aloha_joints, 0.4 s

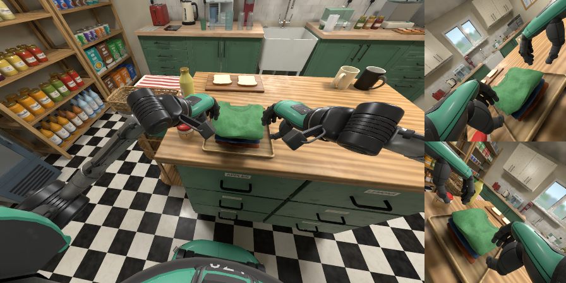R joints 69 69 -67 139 39 -55 54, 457 -108 1009, 31 15 -94, 85 40 35, 31, tips 15 24 124, 21 70 125, 4 70 125, -12 70 122, -28 72 110. L joints 32 38 -31 138 25 -79 33, 459 72 1012, 32 -15 -93, -86 36 -36, 30, tips 15 -24 124, 21 -70 125, 4 -69 125, -12 -70 121, -28 -72 109. Torso joints 259. Base. Head 9 43. Camera 128 12 1309, 64 11 -76, 15 -99 -2
[0.565, 0.656, -0.536, 2.410, 0.444, -1.371, 0.584, 0.32, 0.015, -0.024, 0.124, 0.021, -0.070, 0.125, 0.004, -0.069, 0.125, -0.012, -0.070, 0.121, -0.028, -0.072, 0.109, 1.207, 1.205, -1.170, 2.422, 0.676, -0.958, 0.948, 0.32, 0.015, 0.024, 0.124, 0.021, 0.070, 0.125, 0.004, 0.070, 0.125, -0.012, 0.070, 0.122, -0.028, 0.072, 0.110, 0.259, 0.000, 0.000, 0.000, 0.150, 0.750]

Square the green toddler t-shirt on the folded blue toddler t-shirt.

[0.582, 0.655, -0.532, 2.398, 0.469, -1.380, 0.569, 0.31, 0.015, -0.025, 0.124, 0.021, -0.069, 0.125, 0.004, -0.068, 0.125, -0.012, -0.070, 0.122, -0.028, -0.071, 0.109, 1.220, 1.205, -1.167, 2.405, 0.721, -0.950, 0.912, 0.31, 0.015, 0.026, 0.124, 0.021, 0.068, 0.125, 0.004, 0.069, 0.125, -0.013, 0.069, 0.122, -0.028, 0.071, 0.110, 0.259, 0.000, 0.000, 0.000, 0.150, 0.749]
